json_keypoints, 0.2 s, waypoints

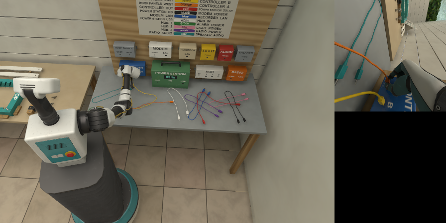R 688 -328 907, 71 -15 -69, 21 98 0, 0, tips 16 37 124, 16 59 127, 7 45 63, -10 43 56, -22 42 51. Base. Camera -664 -374 2168, 59 -13 -80, -20 -98 1
{"arm": {"points": [603.2, -309.6, 990.4, 685.7, -337.5, 907.3, 689.9, -318.0, 907.4], "thumb": [15.6, 36.7, 124.4], "index": [16.2, 58.6, 126.7], "middle": [6.6, 44.6, 62.7], "ring": [-10.1, 43.1, 56.1], "little": [-21.6, 41.7, 50.8]}, "base": [0.0, 0.0, 0.000]}

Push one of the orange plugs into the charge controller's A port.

{"arm": {"points": [603.7, -309.7, 989.9, 684.8, -344.8, 906.8, 692.2, -311.0, 907.0], "thumb": [15.6, 25.8, 124.3], "index": [15.2, 68.6, 125.5], "middle": [6.6, 43.1, 68.3], "ring": [-10.1, 42.1, 60.6], "little": [-21.1, 40.2, 53.8]}, "base": [-0.1, -0.2, 0.000]}
